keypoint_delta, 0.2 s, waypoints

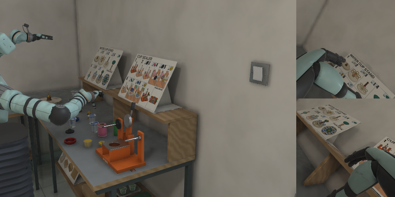R -304 493 1692, 17 78 60, 33 -62 71, 74, tips 12 -4 105, 18 83 105, 3 82 105. L -665 133 1992, 99 15 7, 7 -4 -100, 81, tips 13 10 103, 18 -89 104, 3 -89 105. Base. Camera 731, 0 27 96, 100 0 0

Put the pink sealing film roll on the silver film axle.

R500502506475495509496507495t500500500i500500500m500500500 B500500500
